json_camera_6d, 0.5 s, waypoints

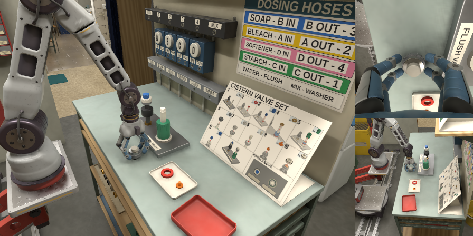R -172 134 969, 0 87 49, 80 -29 52, 48, tips 18 -32 146, 18 32 146, -18 32 147, -18 -32 147. Camera 621, 0 -87 -49
{"arm": {"position": [-0.172, 0.134, 0.969], "rotation": [-0.599, -0.391, 0.699, 0.801, -0.291, 0.523], "gripper": 0.048, "thumb": [0.018, -0.032, 0.146], "index": [0.018, 0.032, 0.146], "middle": [-0.018, 0.032, 0.147], "ring": [-0.018, -0.032, 0.147]}}

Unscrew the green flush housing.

{"arm": {"position": [-0.167, 0.067, 0.936], "rotation": [0.102, -0.485, 0.869, 0.995, 0.051, -0.088], "gripper": 0.057, "thumb": [0.018, -0.037, 0.146], "index": [0.018, 0.037, 0.146], "middle": [-0.018, 0.037, 0.147], "ring": [-0.018, -0.037, 0.147]}}
